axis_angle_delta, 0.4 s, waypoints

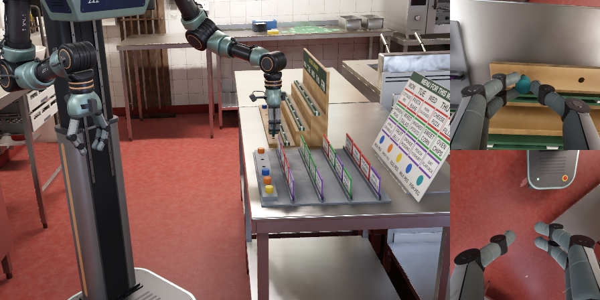R 276 -240 169, 0 0 -100, -2 100 0, 26, tips 0 -22 146, 12 21 147, -12 21 147. L 365 442 54, 0 0 -100, -67 75 0, 12, tips 0 15 145, 12 -15 146, -12 -14 146. Base. Camera 1352 -905 594, -63 69 -35, 75 66 -4

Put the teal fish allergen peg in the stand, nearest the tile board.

right position: 0.0 0.0 0.0; gripper: 2.6; thumb: 0.0 -0.1 0.1; index: 0.0 0.0 0.0; middle: 0.0 0.0 0.0
left position: 0.1 0.0 -1.1; gripper: 0.0; thumb: 0.0 -0.9 -0.4; index: 0.0 0.8 -0.3; middle: 0.0 0.7 -0.3
base: 0.0 0.0 0.0
